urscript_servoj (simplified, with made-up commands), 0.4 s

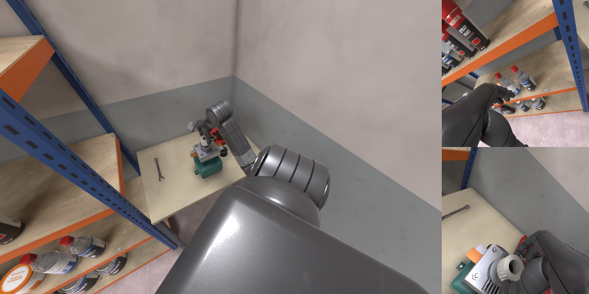R joints 4 27 29 126 23 -103 9, 355 -449 237, -2 -1 -100, 92 -39 -1, 27, tips 15 17 124, 15 73 125, 6 45 63, -10 42 56, -22 42 51. L joints -11 6 -3 136 5 -87 3, 329 198 143, 0 0 -100, -100 8 0, 96, tips 15 12 123, 21 -106 124, 4 -106 125, -13 -107 122, -28 -104 102. Torso joints 386. Base. Head -58 47. Camera 31 -69 717, 36 -57 -74, -85 -53 0
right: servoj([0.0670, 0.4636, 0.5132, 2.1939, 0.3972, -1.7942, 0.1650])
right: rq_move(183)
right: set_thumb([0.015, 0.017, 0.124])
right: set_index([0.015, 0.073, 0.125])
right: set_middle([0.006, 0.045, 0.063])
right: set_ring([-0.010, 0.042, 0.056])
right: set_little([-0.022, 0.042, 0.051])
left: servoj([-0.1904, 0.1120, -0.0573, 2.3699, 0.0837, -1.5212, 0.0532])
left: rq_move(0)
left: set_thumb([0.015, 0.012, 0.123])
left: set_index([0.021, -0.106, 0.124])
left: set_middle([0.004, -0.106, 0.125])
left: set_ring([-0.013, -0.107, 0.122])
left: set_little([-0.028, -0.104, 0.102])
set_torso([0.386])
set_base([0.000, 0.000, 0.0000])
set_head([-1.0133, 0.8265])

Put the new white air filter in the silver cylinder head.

right: servoj([0.0431, 0.4476, 0.5119, 2.1835, 0.3856, -1.7566, 0.1580])
right: rq_move(223)
right: set_thumb([0.016, 0.026, 0.123])
right: set_index([0.016, 0.064, 0.123])
right: set_ring([-0.011, 0.042, 0.057])
right: set_little([-0.021, 0.042, 0.051])
set_base([0.000, 0.000, -0.0003])
set_head([-1.0117, 0.8264])
